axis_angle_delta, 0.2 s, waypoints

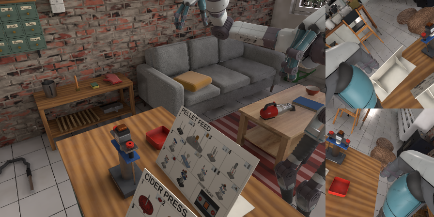R 632 -396 554, 0 0 -100, 100 0 0, 119, tips 21 -14 152, 30 130 154, 6 130 155. L 677 286 576, 0 0 -100, -100 0 0, 119, tips 21 14 152, 30 -130 154, 6 -130 154. Base. Camera 1212 667 793, -31 -80 -51, -93 38 -3

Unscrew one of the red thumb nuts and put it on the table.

right position: 0.2 -0.2 -0.1; rotation: -0.11 0.98 0.14 0.2
left position: 0.2 -0.2 0.0; rotation: 0.82 0.50 0.28 0.3
base: 6.5 -5.0 1.5
